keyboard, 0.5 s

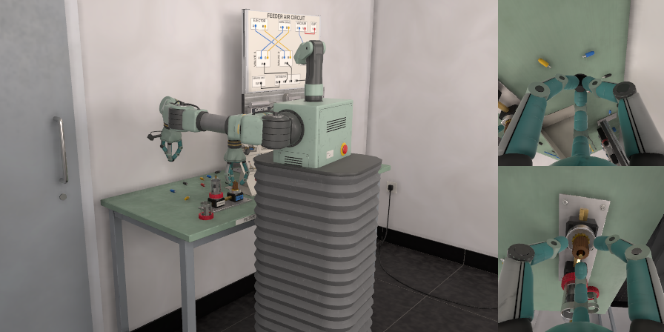R -61 540 1971, 0 100 0, 40 0 -92, 40, tips 0 -28 147, 24 14 147, -24 14 146. L -340 443 2026, -8 95 32, -86 -22 45, 7, tips 0 10 145, 10 -6 146, -10 -6 146. Base. Camera 632, 0 23 97, 100 0 0

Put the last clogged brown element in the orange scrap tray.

R> a1 f1 x9 thumb 0 4 0 index -4 -3 0 middle 4 -2 0 L> z20
